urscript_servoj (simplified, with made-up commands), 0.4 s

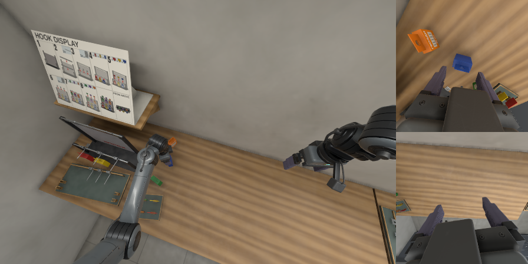R joints -34 127 24 125 -60 16 148, 391 -348 427, 0 0 -100, 0 -100 0, 94. L joints 10 0 -3 82 -20 -90 -45, 493 202 119, 3 1 -100, -93 -37 -3, 72. Torso joints 633. Head 4 62. Camera 224 4 947, 47 3 -88, 7 -100 0
right: servoj([-0.5909, 2.2233, 0.4245, 2.1803, -1.0453, 0.2813, 2.5845])
right: rq_move(0)
left: servoj([0.1761, -0.0001, -0.0466, 1.4273, -0.3577, -1.5698, -0.7859])
left: rq_move(58)
set_torso([0.633])
set_head([0.0678, 1.0805])

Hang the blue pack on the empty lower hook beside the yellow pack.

right: servoj([-0.5908, 2.2233, 0.4246, 2.1798, -1.0454, 0.2823, 2.5842])
left: servoj([0.2025, -0.0101, -0.0276, 1.3847, -0.3953, -1.5848, -0.8390])
